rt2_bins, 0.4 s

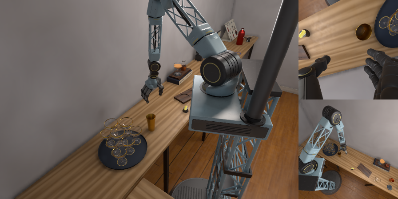R 463 -335 261, 8 -8 -99, 73 68 0, 107, tips 0 -67 176, 30 64 178, 0 64 178, -30 64 178. Camera 172 817 1072, 22 -79 -58, -97 -24 -5

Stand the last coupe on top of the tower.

0 84 63 120 124 125 107 75 128 128 128 128 128 128 128 128 128 128 128 128
